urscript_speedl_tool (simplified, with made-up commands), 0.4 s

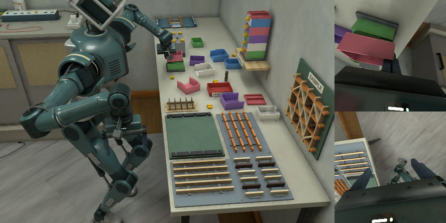R -144 714 775, 1 100 0, -98 1 -18, 110. L -13 867 1767, 2 82 57, -100 5 -5, 2. Base. Camera 960, -1 59 81, 100 1 0

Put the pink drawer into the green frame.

right: speedl(in_tool([0.000, 0.000, 0.000, 0.00, 0.00, 0.00]), a=5)
right: rq_move(0)
left: speedl(in_tool([-0.017, -0.001, 0.018, -0.01, -0.02, 0.01]), a=5)
left: rq_move(255)
set_base([0.000, 0.000, 0.000])
